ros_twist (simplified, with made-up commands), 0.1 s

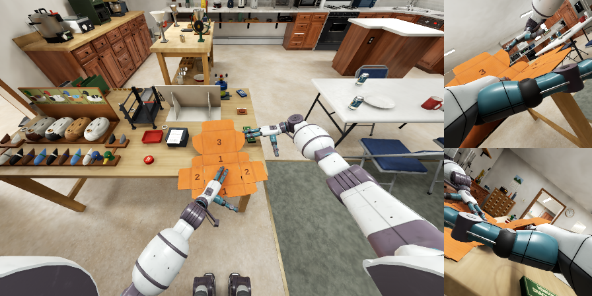R 742 -211 843, 3 48 -88, -4 88 48, 119, tips 154 11 55, 38 172 126, 6 172 141. L 475 23 743, 41 -16 -90, -83 35 -44, 119, tips 154 -11 55, 37 -174 124, 7 -182 132. Base. Head 0 50. Camera 116 0 1535, 64 0 -76, 0 -100 0

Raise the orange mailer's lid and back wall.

right_twist: {linear: {x: 0.002, y: 0.066, z: -0.150}, angular: {x: -0.03, y: 0.13, z: -0.56}}
right_gripper: {position: 0.119}
right_thumb: {thumb_x: 0.000, thumb_y: 0.000, thumb_z: 0.000}
right_index: {index_x: 0.000, index_y: 0.000, index_z: 0.000}
right_middle: {middle_x: 0.000, middle_y: 0.000, middle_z: 0.000}
left_twist: {linear: {x: 0.000, y: 0.000, z: 0.000}, angular: {x: 0.00, y: 0.00, z: 0.00}}
left_gripper: {position: 0.119}
left_thumb: {thumb_x: 0.000, thumb_y: 0.000, thumb_z: 0.000}
left_index: {index_x: 0.000, index_y: 0.000, index_z: 0.000}
left_middle: {middle_x: 0.000, middle_y: 0.000, middle_z: 0.000}
cmd_vel: {linear: {x: 0.000, y: 0.000}, angular: {z: 0.00}}
head: {pan: 0.00, tilt: 0.00}
